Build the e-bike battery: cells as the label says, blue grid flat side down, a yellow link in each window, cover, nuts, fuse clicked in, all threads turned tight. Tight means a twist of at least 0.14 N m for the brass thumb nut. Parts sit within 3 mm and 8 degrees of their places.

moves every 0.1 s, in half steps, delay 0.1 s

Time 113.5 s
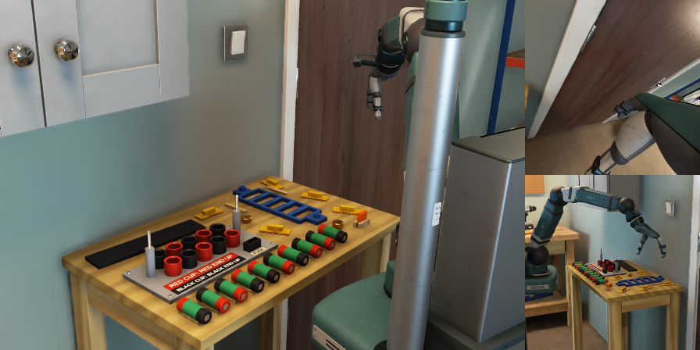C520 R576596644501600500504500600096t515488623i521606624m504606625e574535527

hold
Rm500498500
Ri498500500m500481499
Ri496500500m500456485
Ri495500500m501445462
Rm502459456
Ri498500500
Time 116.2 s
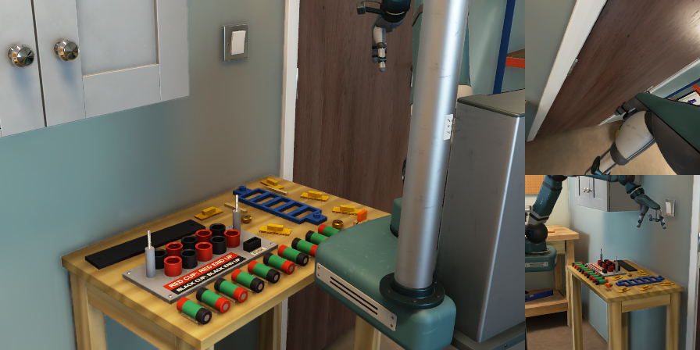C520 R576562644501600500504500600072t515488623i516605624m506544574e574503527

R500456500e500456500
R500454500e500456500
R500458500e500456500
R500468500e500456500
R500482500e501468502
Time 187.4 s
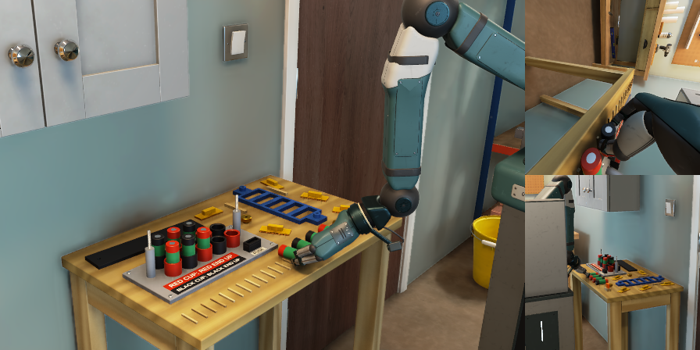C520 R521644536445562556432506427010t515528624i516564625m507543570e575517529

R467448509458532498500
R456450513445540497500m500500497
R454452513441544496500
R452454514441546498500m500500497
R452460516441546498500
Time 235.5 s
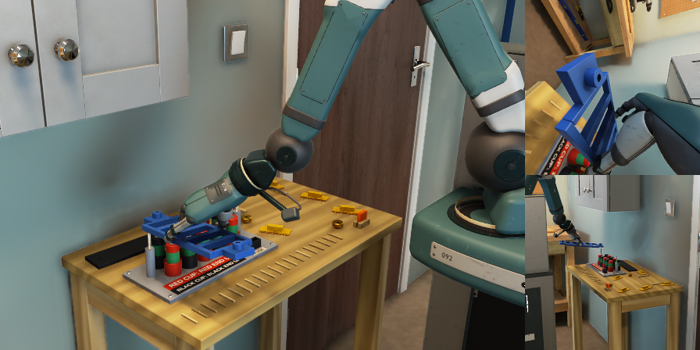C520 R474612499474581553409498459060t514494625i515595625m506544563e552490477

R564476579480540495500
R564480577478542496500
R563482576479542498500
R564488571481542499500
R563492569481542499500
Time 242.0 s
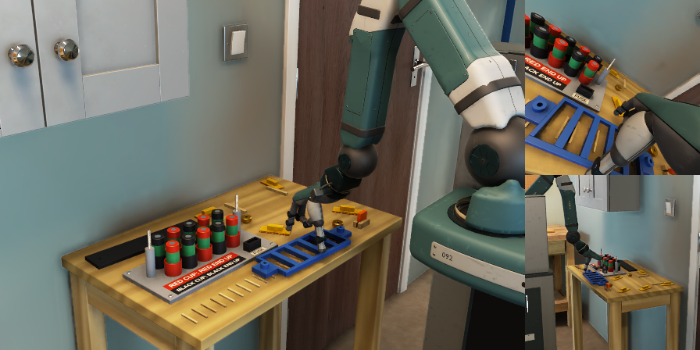C520 R524640547494600497448500585074t515488623i518605624m505549601e556501513

Rm501551524
Rm499531506
Rm499516500
hold
R500500500501496498500t500502501i500498501m500502500
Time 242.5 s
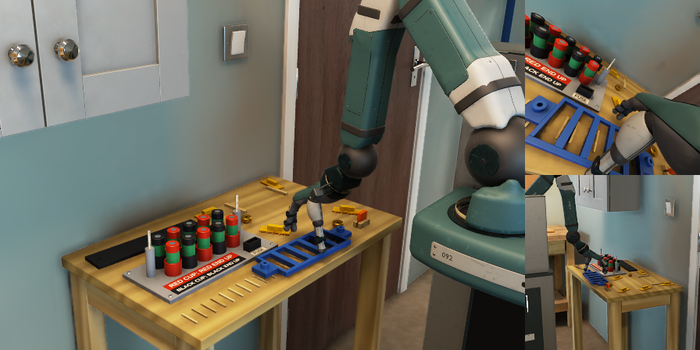C520 R524640547494600497448500585096t515488623i521605624m504605626e556501513

R499500496507482490500
R498502494512470484500
R498502494514468484500
R499500496511476487500
R499500498
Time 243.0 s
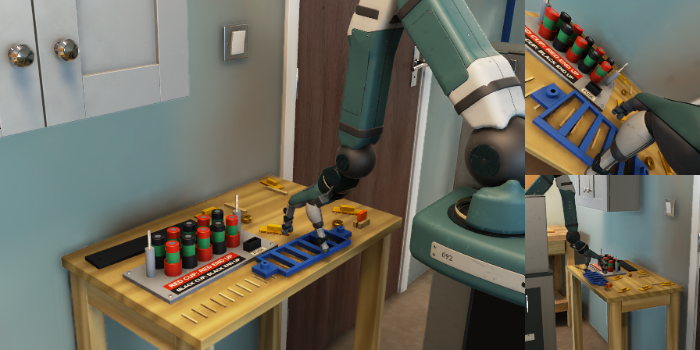C520 R524640546505600505431500573096t516490624i521603625m504603626e555501512

R498500501501496498500
R498500501
hold
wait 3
R499516498498502501500
R499530498499502502500
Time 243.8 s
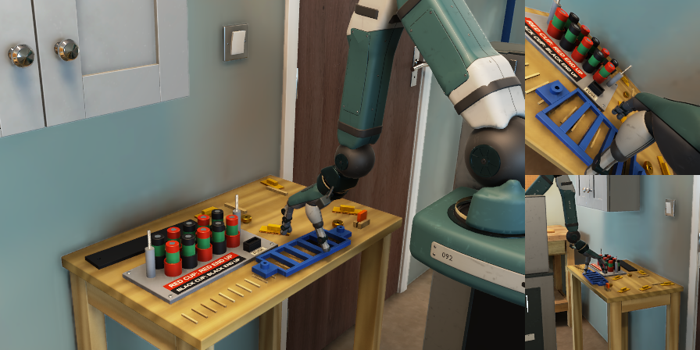C520 R524641546506600506430500571096t516490624i521603625m504603626e554502512

R498532499499502502500
R498522501
R500512500
hold
hold
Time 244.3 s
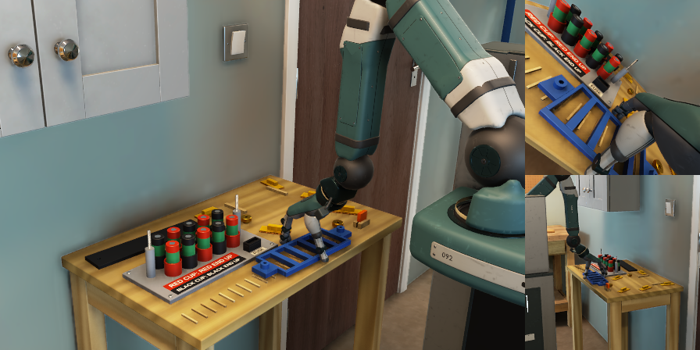C520 R524647546505600505431500572096t516490624i521603625m504603626e551506516

Rt500506501i500496501m500496500
hold
Ri500496500m500496499
Ri500497500m500496500
Rt500499500i500497499m500495500
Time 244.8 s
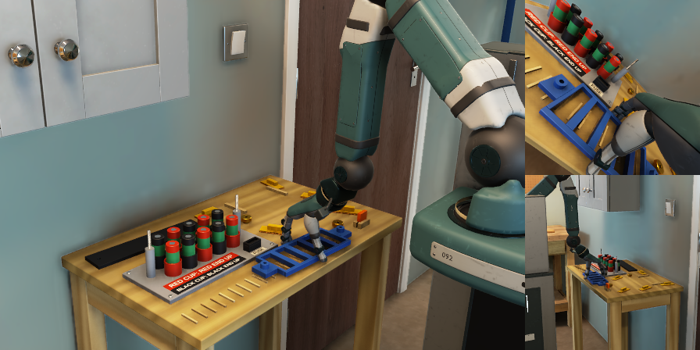C520 R524647546505600505431500572088t516495625i521599626m504599625e551506516

Rt500496500i500502500m500495500
Rt499500500i500500501m499500500
Rt499507502i500496501m499500500
Rt500512502i500491501m500498500
Rt500512502i500492501m500496500
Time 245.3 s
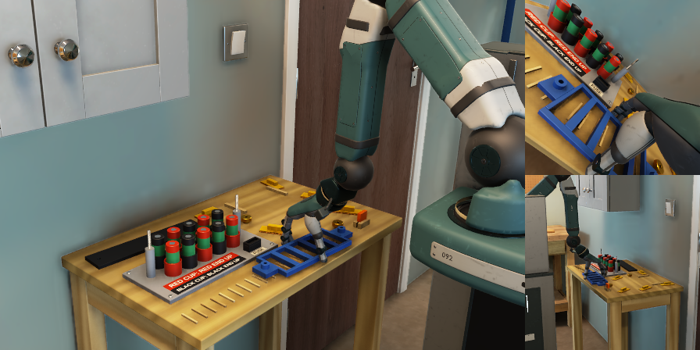C520 R524647546505600505431500572086t515495625i521596626m504597625e551506516

R500498500m500495500
R500488500i500493501
R500476500
R502460499
R500444500
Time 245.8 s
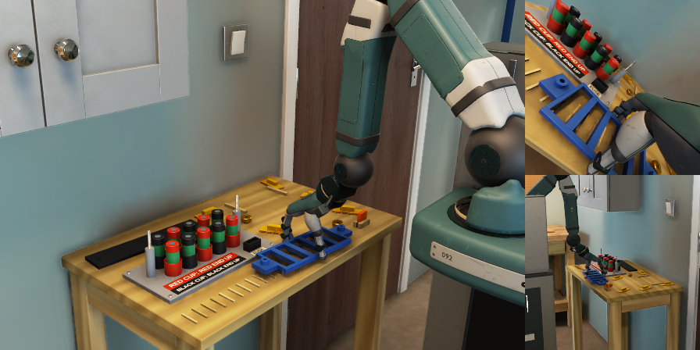C520 R524643546505600505431500572084t515497625i521596626m504596625e554503513

R498434501
R495434504
R478440517500498500500
R459446532500496500500
R437456547500494500500
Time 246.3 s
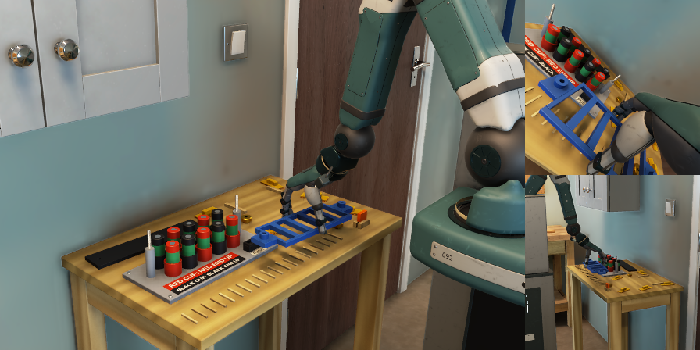C520 R521628548505600505430500572084t515497625i521595626m504596625e561493502

R423462557500494500500
R416466563500494500500
R416466562
R424468555501496502500
R435472548
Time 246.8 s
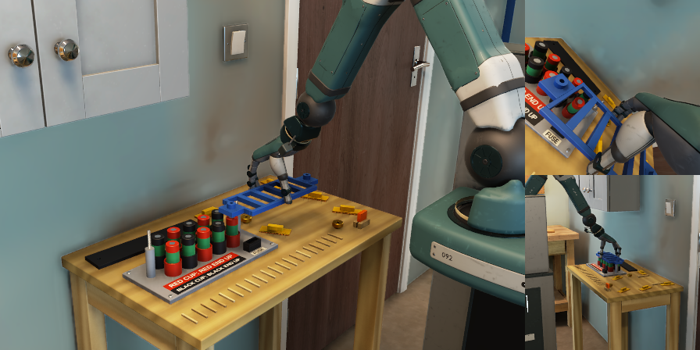C520 R501618563505600505427500568084t515497625i521595626m504596625e557496504

R454482534500498500500
R471488521500498500500
R488494508
R496496501
hold
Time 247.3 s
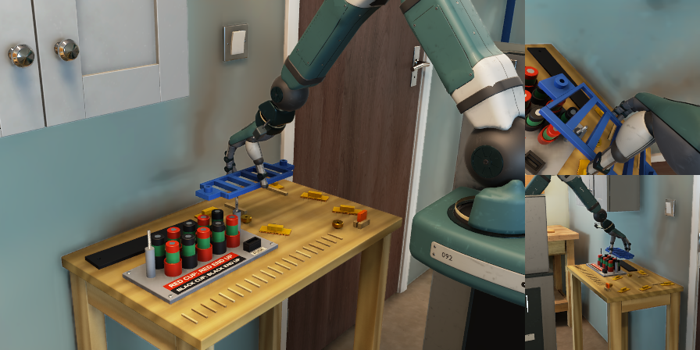C520 R493615570505600505426501567084t515497625i521595626m504596625e554498506

hold
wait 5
R502500501
hold
hold
hold
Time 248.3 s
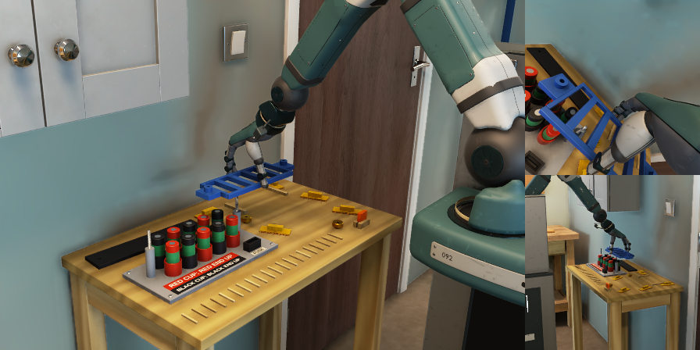C520 R493615570505600505426500567084t515497625i521595626m504596625e555498506

B503500500
B514500500
B529500499
B544500499
B554500499
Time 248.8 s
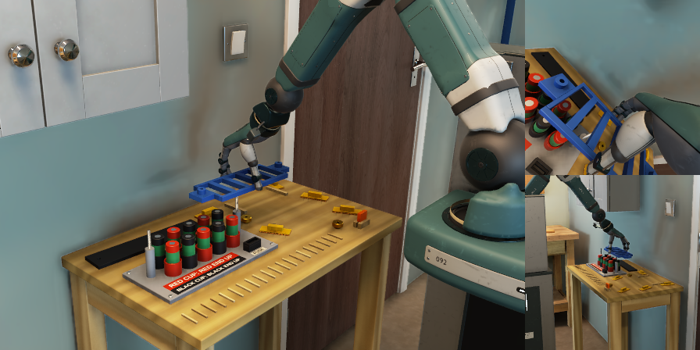C520 R486615563505600505426500567084t515497625i521595626m504596625e548498498

B560500499
B560500498
B556500498
B547500499
B534500499
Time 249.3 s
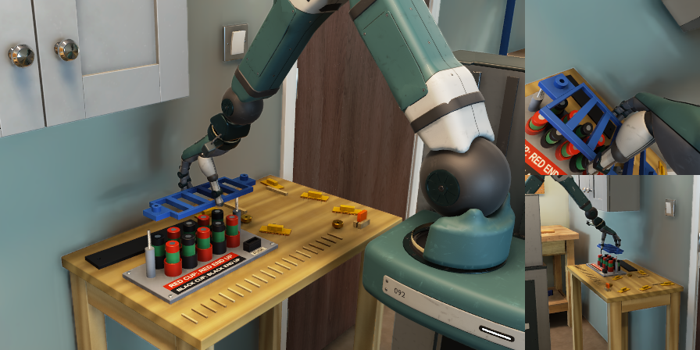C520 R467615541505600505426500568084t515497625i521595626m504596625e528498477

B518500499
hold
hold
hold
hold
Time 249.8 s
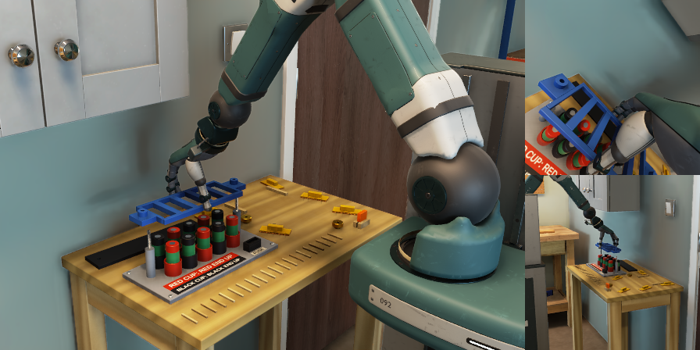C520 R464615539505600505427500568084t515497625i521595626m504596625e525498474

hold
hold
hold
hold
R506508507501498498500
R512518513
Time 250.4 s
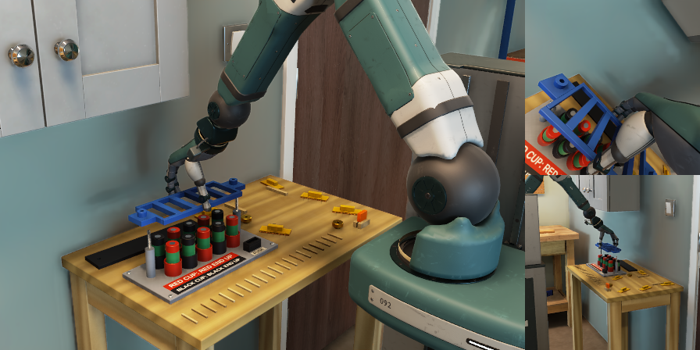C520 R464615539505600505426500568084t515497625i521595626m504596625e525498474

R512522511501498498500
R508518506
hold
R502502501500500500500
hold
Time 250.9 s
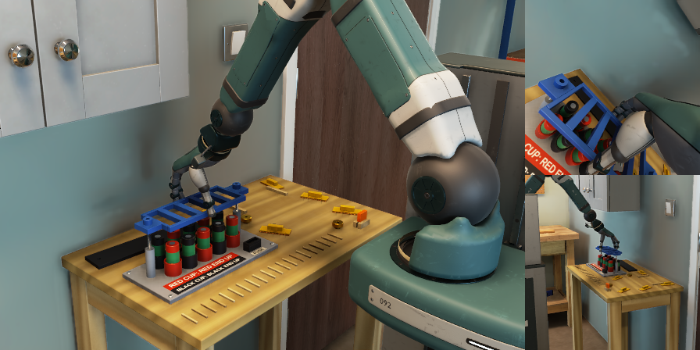C520 R466619541507600506426501567084t515497625i521595626m504596625e524500477

hold
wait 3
R500500500
R500504500
R500506500
R500506500
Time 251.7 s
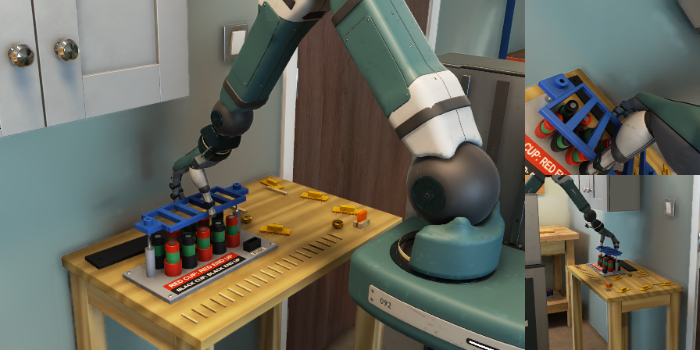C520 R466620541507600506426501567084t515497625i521595626m504596625e524500477

R502506499
R502508499
Rt500509501i499493500m501495500
hold
hold
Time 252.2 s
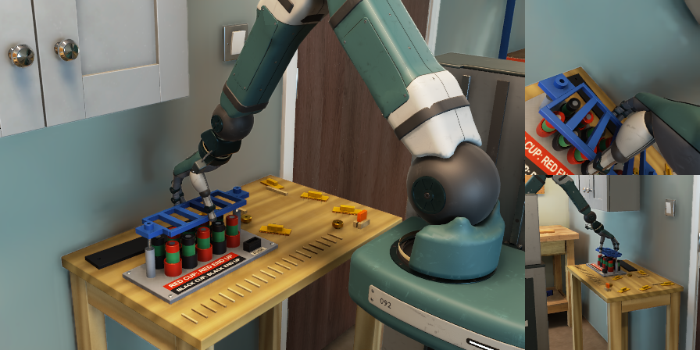C520 R466622541507600506426501567084t515496625i521595626m504595625e523501478

hold
hold
R500512500
R500524500t500512501i499492501m500495500
R500532500
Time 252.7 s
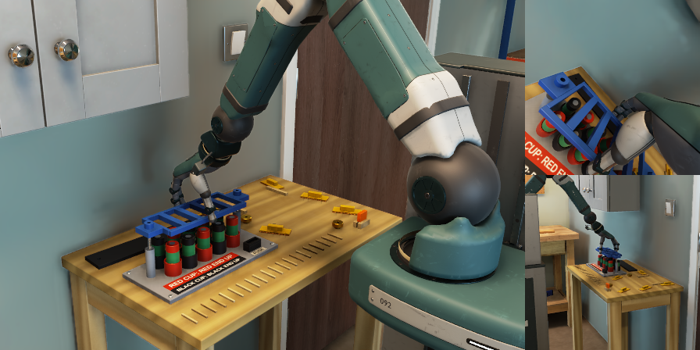C520 R466624541507600506426501567084t515496625i521595626m504595625e522502479

R500532500
R500526500
R500518500
R500508500
hold
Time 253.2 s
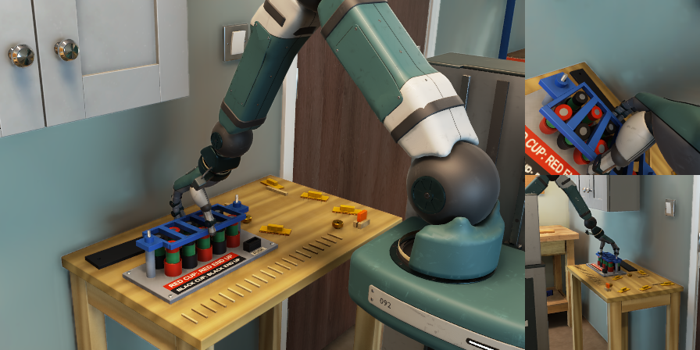C520 R466630541507600506426501567083t515496625i520595626m504595625e520506481

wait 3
R500500500t500506501i500496500m500497500
Rt500499500i500500501m500499500
Rt500498500i500502500m500502500
R502500499t500496500i500504500m500505500
Rt500496499i500506499m500508500
Ri500506499
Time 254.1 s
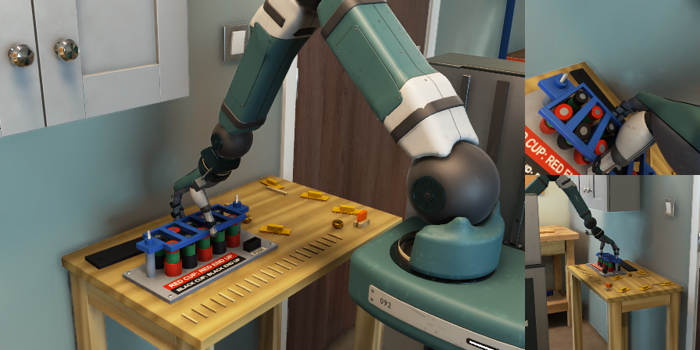C520 R466630541507600506426501567091t515492624i521598626m504598625e520506482

Rt500499500
hold
hold
hold
R500492500
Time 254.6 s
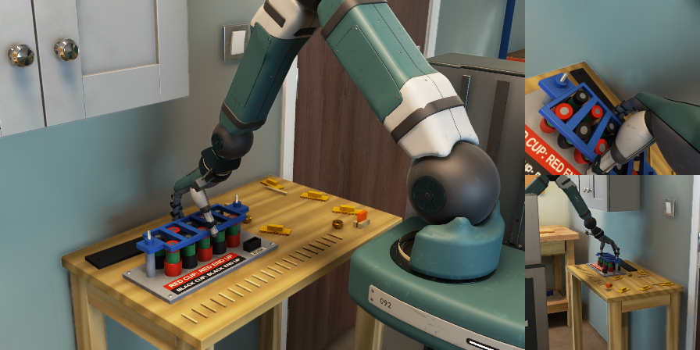C520 R466630541507600506426501567096t515491624i521603625m504603625e520506482

R500476500
R500468500
R500472500
R500484500
R500492500
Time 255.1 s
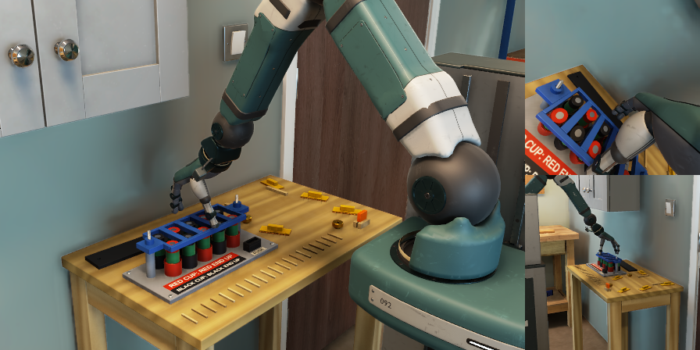C520 R466625541507600506426501567096t515491624i521603625m504603625e522503479

hold
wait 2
Rm500499500
Rt500499500i499501500m500485499
Rt500498499i497502499m500460487
Rt500498499i495502499m501447464
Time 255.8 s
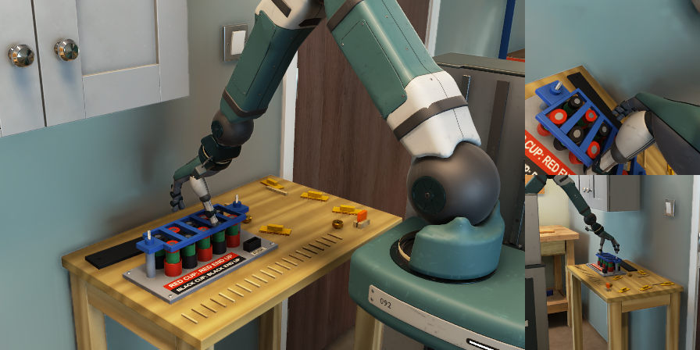C520 R466624541507600506426501567090t515490624i519604625m504585623e522502479

Rt500498499m502458453
Rt500499500m502481464
Ri499502499m501495483
Rm500499495
hold
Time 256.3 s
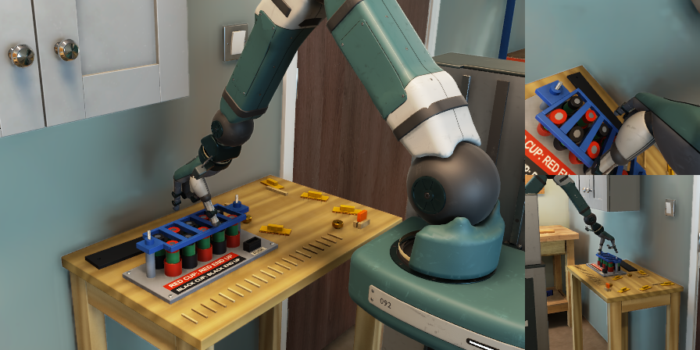C520 R466624541507600506426501567071t515488623i515603625m506544575e522502479

R498488499t500511502i500488501m500500499
R498468499501498498500i500488501
R485460490503490497500t500514501i500489500
R465470473505482496500t500502500i500501500
R442486456507474496500t500506500i500496500m500500498
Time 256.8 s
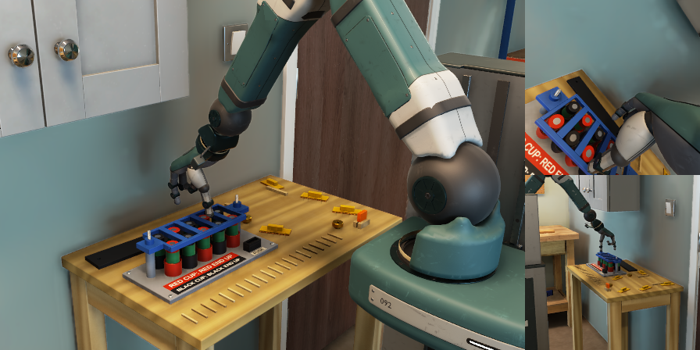C520 R463618538508599509422501562051t515501625i515591626m506544574e523500475

R424494445511466495500t500502500i500498500m500500499
R426504444511466495500m500500501
R441514454510474497500t500499500i500502500m500500501
R463524471506484498500t500503500i500496500m500500499
R481528485502492499500t500502500i500500499m501500500
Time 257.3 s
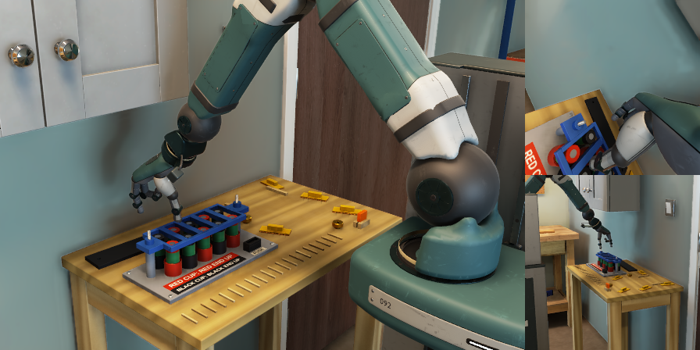C520 R448620528509598519409500541048t515503625i515589626m506544574e516502472

R494524493i500497500m500500499
Ri500502500m500500501
hold
hold
hold
B498500500
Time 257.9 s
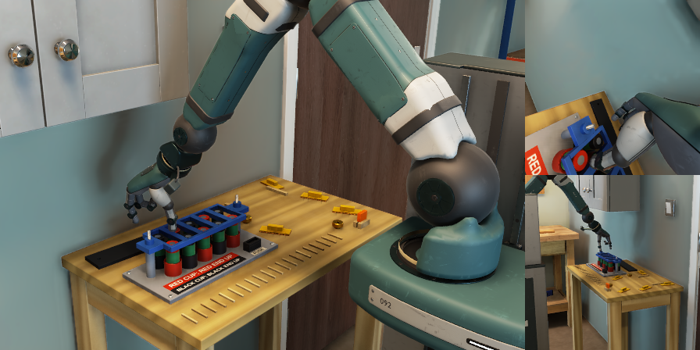C520 R447623527508598519409500540046t515505625i515589626m506544574e515503473

B493500500
B484500500
B475500500
B467500500
B460500500
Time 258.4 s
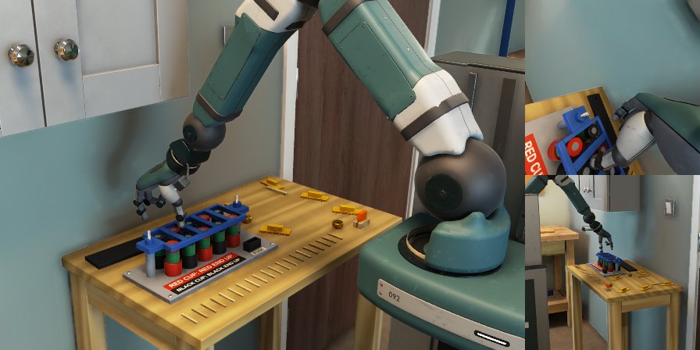C520 R454623534509598519409500541046t515505625i515589626m506544574e521503479

B453500501
B446500501
B440500501
B435500500
B431500501
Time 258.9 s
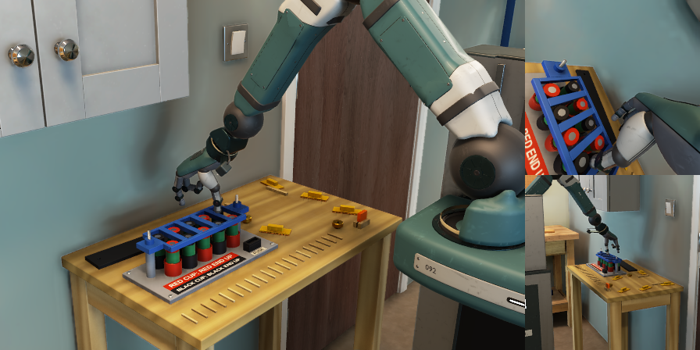C520 R473623554508598519409500540046t515505625i515589626m506544574e540503500

B428500501
B427500501
B426500500
B425500500
B425500501
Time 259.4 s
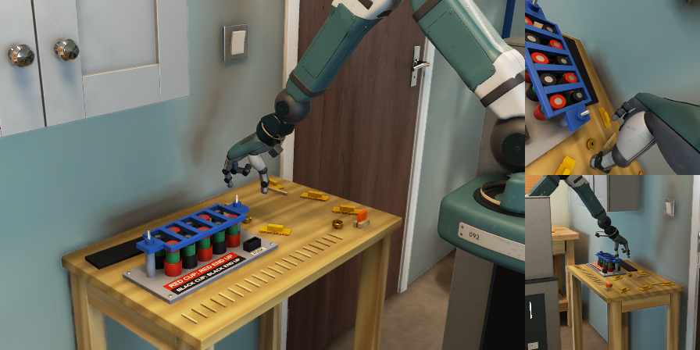C520 R498623582508598519408500540046t515505625i515589626m506544574e566503528

B428500501
B431500501
R498500499502498499500 B435500500
R500500500 B440500501
R500500500500500500500 B445500500
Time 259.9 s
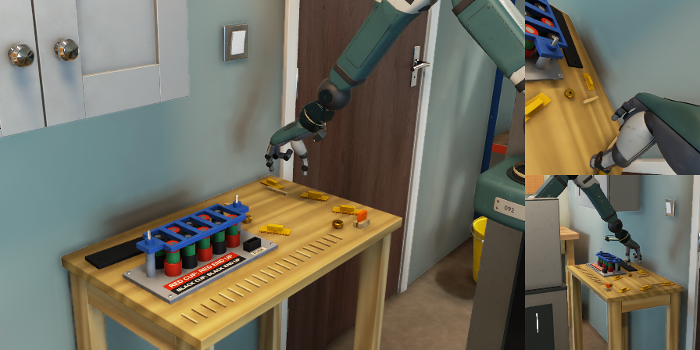C520 R522623608508598520408500539046t515505625i515589626m506544574e589503553

B451500501
B459500500
B467500500
B475500500
B483500500
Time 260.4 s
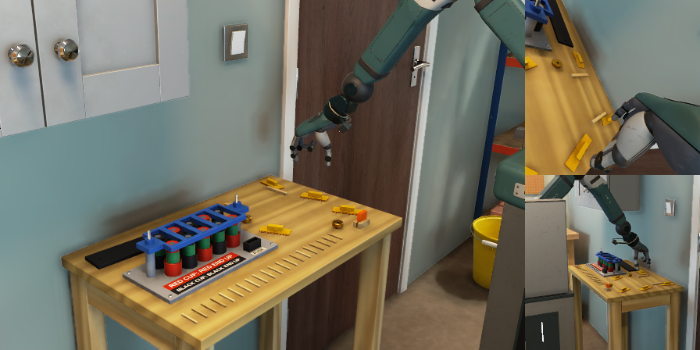C520 R535623622508598519408500539046t515505625i515589626m506544574e603503568

B491500500
hold
hold
hold
hold
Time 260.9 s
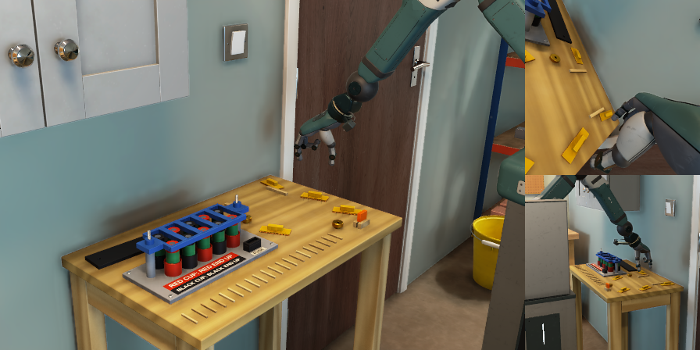C520 R536623624508598520408500539046t515505625i515589626m506544574e604503570

R502514501t500499500i500499500
R502532501t500509500i500489500
R504550501
R505558503500502500500i500495500
R507558502t500497500i500499500
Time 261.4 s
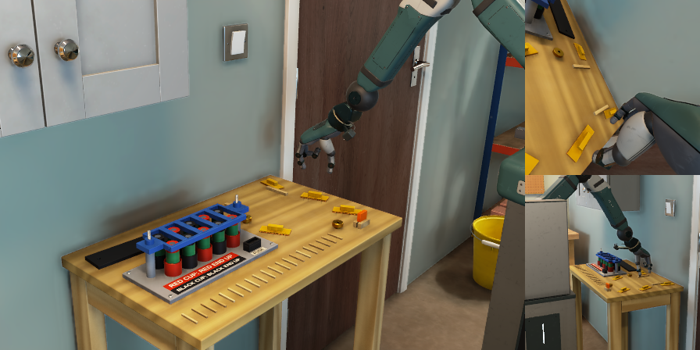C520 R537632624509598519408500540034t515513625i515579626m506544574e601508573

R507552502t500501499i500495499m500500499
R504536501i500498500m500500499
R502522501i500499500m500499500
R500510500i500499500m500500501
Rt500506500i500494499m500500499
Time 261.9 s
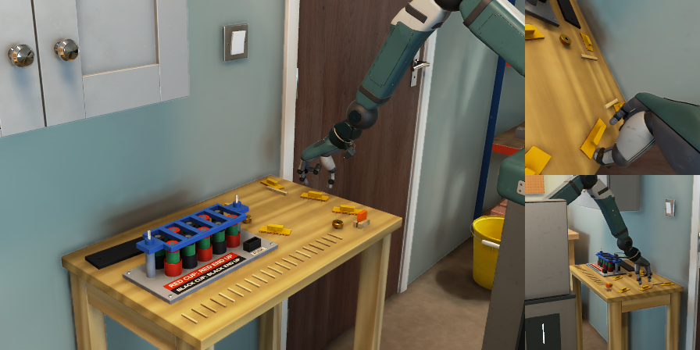C520 R538640625509598520408500540031t515514624i515577625m506543574e597513576

Rt500503500i500501500m500501500
Ri500502500
Rm500500501
hold
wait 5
R496516501
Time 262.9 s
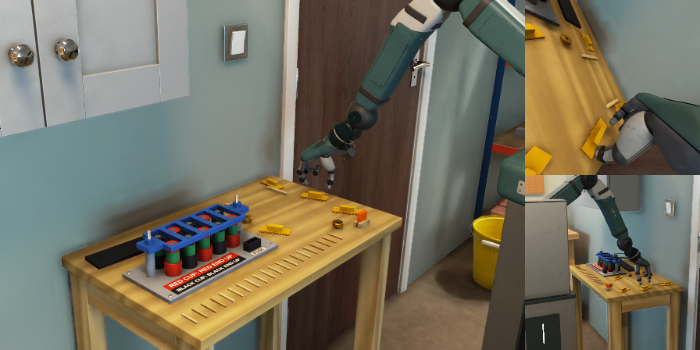C520 R538640625509598520408500540029t516517624i515577625m506544574e597513576

R494530502
R494532502
R496522501t500505500i500496500
hold
R502504499i500496500
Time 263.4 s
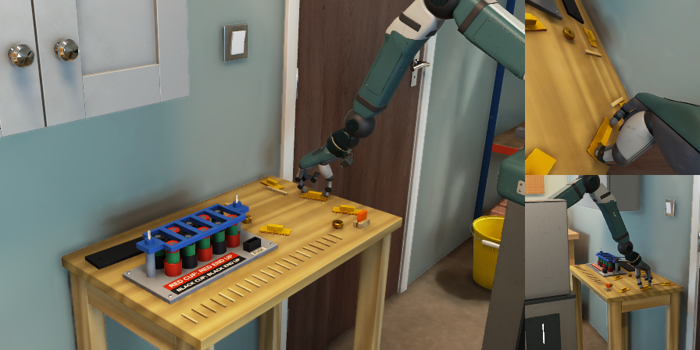C520 R537646625508598520408500540026t515518624i515575625m506544574e595518578

Rt500504500i500496500
Ri500496500
Rt500504500i500496500
Ri500496500
Rt500499500i500496500
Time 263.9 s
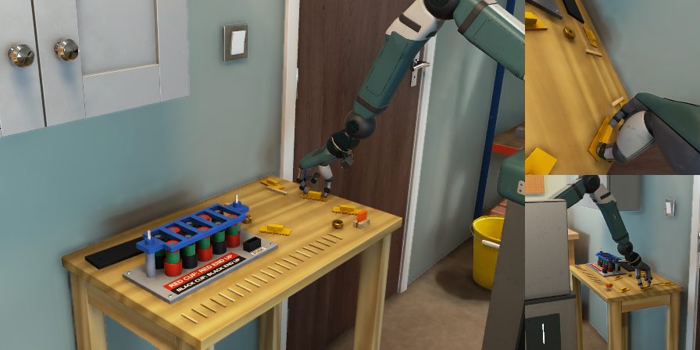C520 R537646625508598520408500540020t515521624i515570625m506544574e595518578

Rt500502500i500498500
Rt501506499i501495499m500500498
R500504500498502501500t501508499i501495499m500500497
R501504502489516505500i501494499m500500497
R501504504480530510500m500500497
R504504505473542516500m500500497
R506506507473548520500
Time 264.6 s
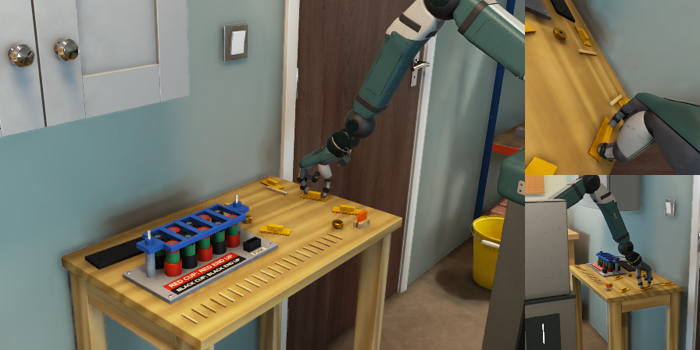C520 R537646625505599510415499552019t514522624i516569625m506544570e595518579

R508506506471552523500t503507499m500500497
R507506504472552527500
R507506502475552530500t505507499i500494499m500500497
R509506502478550531500
R509508504481548535500
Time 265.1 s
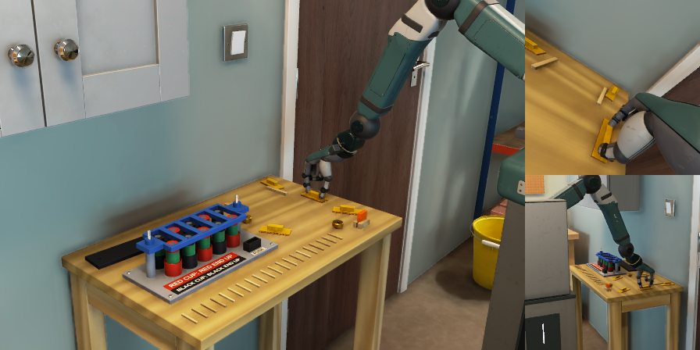C520 R537646625482598489446499584019t513523624i516570626m506544566e597518581

R511510501482548538500m500501498
R510510499485544544500
R510512499488540545500
R508510500492530538500
R506506500493520527500
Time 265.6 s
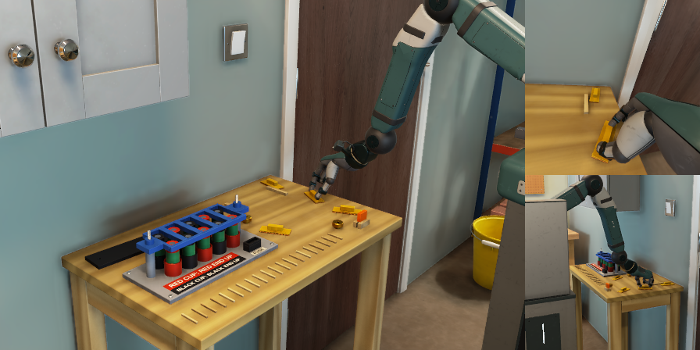C520 R538646625445583490481499598019t516523624i516570626m506545564e596522583

R504484501496510514500
R504456501
R502418501t500505500i500494499
R500396500499498498500t499503500i500496499m500500502
R495386497501496498500m500499503
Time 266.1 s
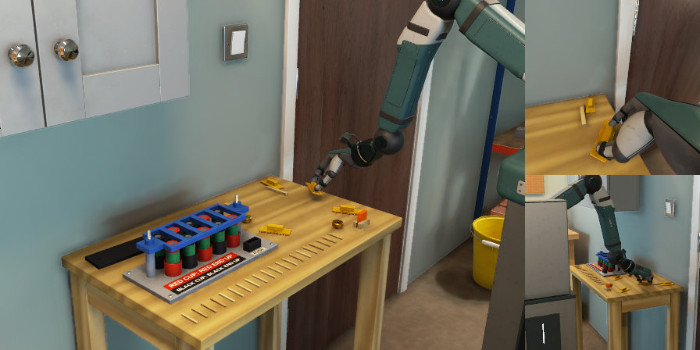C520 R538635625438578492488500599019t517523625i515570626m506545564e601511578

R488392487501494498500
R469420465501488496500t500504499
R448452440501480496500
R432480422500476494500
R422494410502472493500
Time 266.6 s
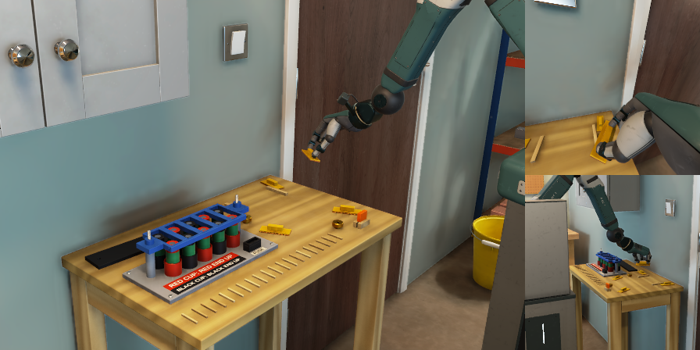C520 R531615617442580487477499597019t516522624i515570625m506544567e607500566

R419498405502470493500t500505499m500500501
R416500403503472495500t500506499i501494499
R418500403503472495500m500500499
R418500403503472495500t499507499i501493499m500501498
R418498403503472495500
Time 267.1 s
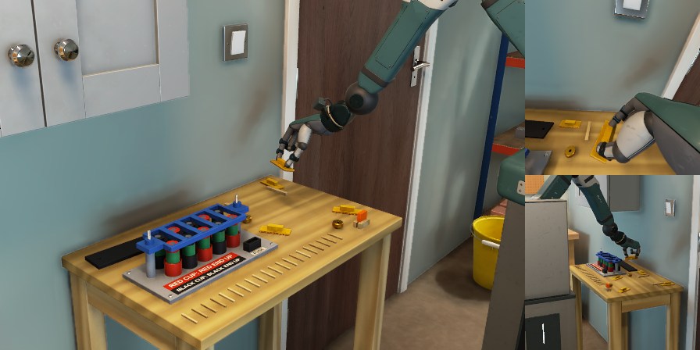C520 R511614593451584475454499589019t516523624i515570625m506544567e598502558

R418498403503474495500t500507499
R418498403503474495500m500500499
R418500403503474495500
R423502406503476495500
R430506414503478497500
